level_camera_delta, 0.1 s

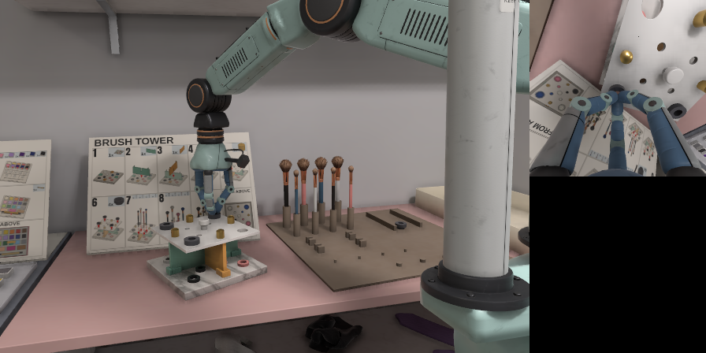R -123 252 885, -1 100 0, -89 -1 -45, 1, tips 0 -9 147, 8 5 147, -7 3 147. Base. Camera 369, 0 20 98, 100 2 0

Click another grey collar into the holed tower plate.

R501512496499500499499t500504500i497498500m503499499 B500500500
